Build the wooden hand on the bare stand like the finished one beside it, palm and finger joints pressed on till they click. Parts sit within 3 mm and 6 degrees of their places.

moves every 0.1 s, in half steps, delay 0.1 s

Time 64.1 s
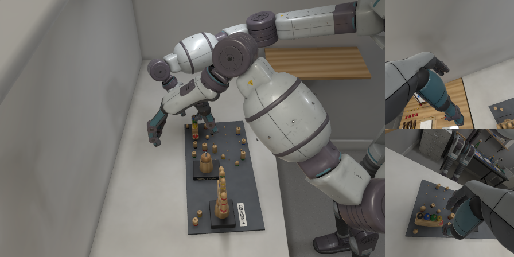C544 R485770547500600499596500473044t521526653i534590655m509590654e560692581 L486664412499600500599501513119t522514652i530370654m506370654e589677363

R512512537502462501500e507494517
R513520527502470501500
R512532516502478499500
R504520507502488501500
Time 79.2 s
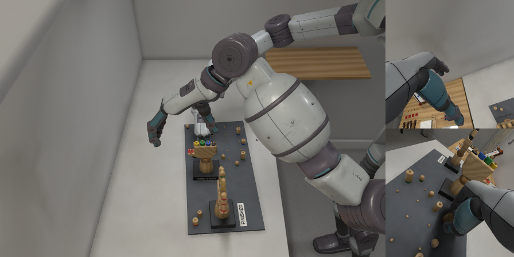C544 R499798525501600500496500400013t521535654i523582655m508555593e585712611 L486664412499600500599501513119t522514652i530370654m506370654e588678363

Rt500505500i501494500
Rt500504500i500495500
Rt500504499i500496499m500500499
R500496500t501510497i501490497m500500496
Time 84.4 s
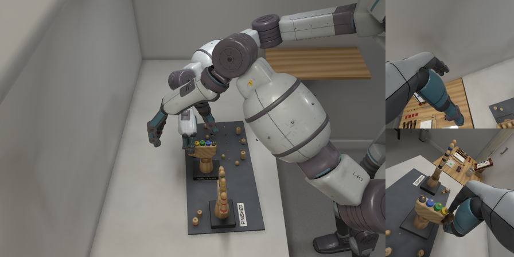C544 R485765495501600500498500400015t521533653i523583655m509554592e567701592 L486664412499600500599501513119t522514652i530370654m506370654e588677363

R500478500
R499468502e497482510
R501466504498500499500e498482512
R500474515492500500500e507492519
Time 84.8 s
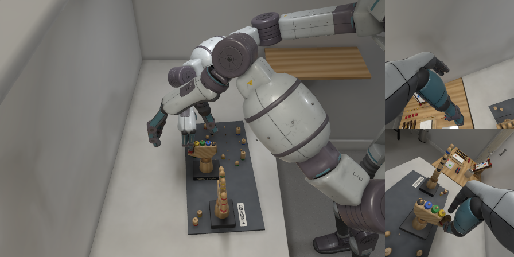C544 R485759495501600500498500400015t521533653i523583655m509555593e566698593 L486664412499600500599501513119t522514652i530370654m506370654e588678363

R496478528485500502500
R496490534480500503500
R500504529481500501500
R499512518487500500500
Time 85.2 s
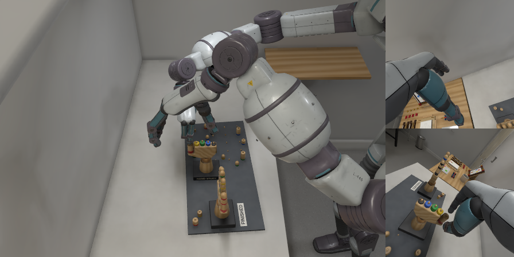C544 R485757500500599489498489401015t521533653i523583655m509555593e570699598 L486664412499600500599501513119t522514652i530370654m506370654e588677363

R498510506
R498512499
R500514500
R500518500
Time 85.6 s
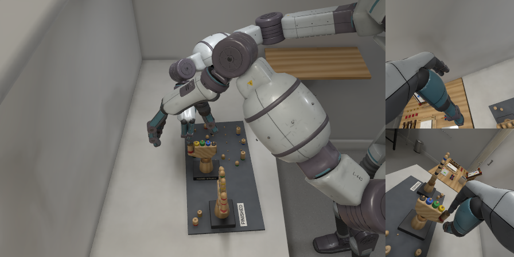C544 R484759501500599485498485401015t521533653i523583655m509555593e572702600 L486664412499600500599501513119t522514652i530370654m506370654e588677363

R501522502
R502522501
R500522500
R500520500
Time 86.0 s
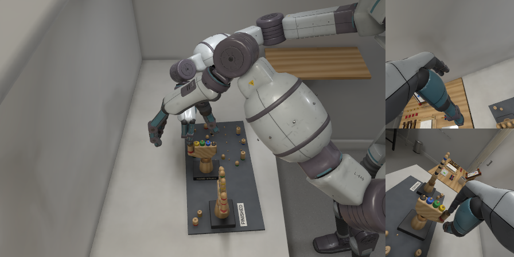C544 R485759501499599484498484401015t521533653i523583655m509555593e572703599 L487664412499600500599501513119t522514652i530370654m506370654e589678363

hold
hold
R500500500
R495484494504498499500
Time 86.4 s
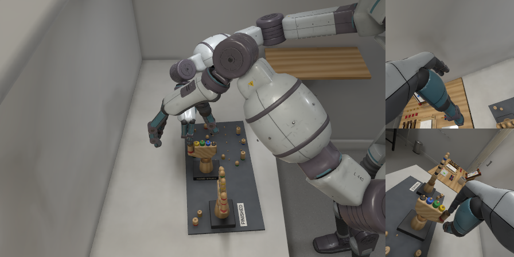C544 R485759501499599484498484401015t521533653i523583655m509555593e572703599 L486664412499600500599501513119t522514652i530370654m506370654e588678363

R481478471504494499500
R470480445504492499500e459480440
R468496417506490500500e450484414
R470512403508490500500e451492398
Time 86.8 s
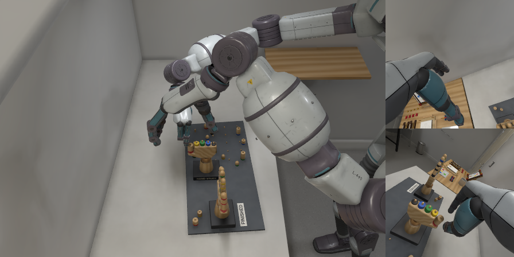C544 R480756494501599486502486401015t521533653i523583655m509555593e567701593 L486663412499600500599501513119t522514652i530370654m506370654e588677363

R477522395506488500500e457498391
R483526395506488502500e466498392
R494534396506488502500e473502396
R501540398506488502500
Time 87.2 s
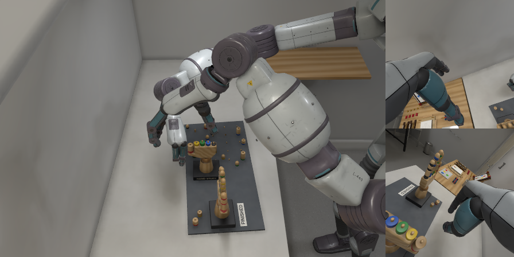C544 R476761472502600491511491401015t521533653i523583655m509555593e559700571 L486664412499600500599501513119t522514652i530370654m506370654e588677363

R511544401508488502500
R517546403507488504500
R522550406505488504500
R528558412506488502500e501512413
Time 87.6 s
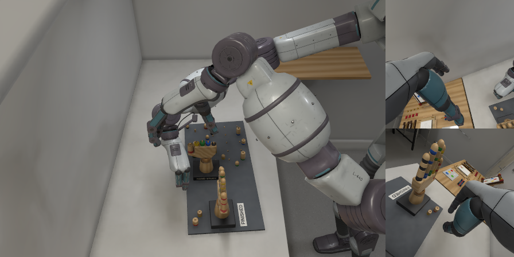C544 R479770452501600495520495402015t521533653i523583655m509555593e555702549 L486664412499600500599501513119t522514652i530370654m506370654e588677363

R534566420506488502500e505514420
R535570433506488502500
R527568458504492501500
R516556482503496503500
